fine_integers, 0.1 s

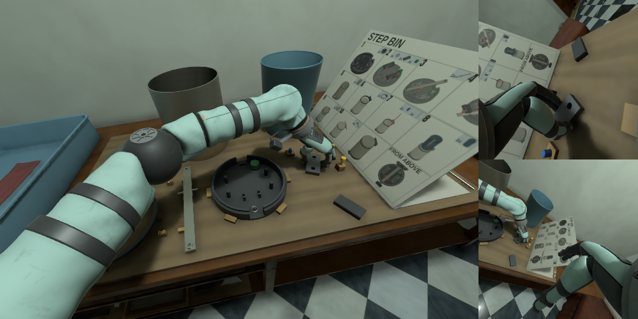R 418 -209 1165, 0 0 -100, 100 0 0, 81, tips 13 -10 103, 18 89 104, 3 90 105. L 666 -55 826, 18 -2 -98, 9 100 0, 30, tips 12 -16 104, 17 -58 106, 3 -59 105. Base. Camera 258 23 1202, 70 24 -67, 25 -96 -9
41841,-20898,116541,-22199,-22203,2,8060,1259,-1032,10331,1784,8896,10429,337,8961,10529,66646,-5514,82567,1269,29616,-176,3045,1213,-1567,10437,1694,-5831,10573,291,-5913,10505,0,0,0

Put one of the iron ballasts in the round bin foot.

41897,-20900,116514,-22207,-22209,6,8060,1258,-1031,10331,1785,8896,10429,337,8960,10529,66638,-5459,84121,1266,29611,-168,1505,1438,-3991,9814,1660,-4046,10047,324,-5228,10301,1,-2,-1
